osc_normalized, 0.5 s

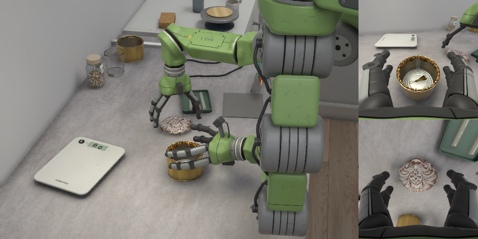R 614 -134 798, 0 0 -100, -55 -84 0, 120, tips 18 -68 147, 18 68 147, -18 68 147, -18 -68 147. L 458 22 843, 95 17 -26, 17 -98 0, 122, tips 18 69 148, 18 -68 148, -18 -68 148, -18 68 148. Camera -293 977 1711, 53 -65 -54, -79 -62 -2

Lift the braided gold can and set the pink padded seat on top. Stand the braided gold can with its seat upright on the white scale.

[0.001, -0.003, -0.122, 0.000, 0.000, 0.000, -0.81, 0.000, 0.004, -0.005, 0.000, 0.005, -0.001, 0.000, 0.004, -0.001, 0.000, 0.001, -0.005, 0.003, 0.000, -0.259, 0.000, 0.000, 0.000, -1.00, 0.000, 0.037, -0.013, 0.000, -0.061, -0.022, 0.000, -0.061, -0.022, 0.000, 0.061, -0.022]
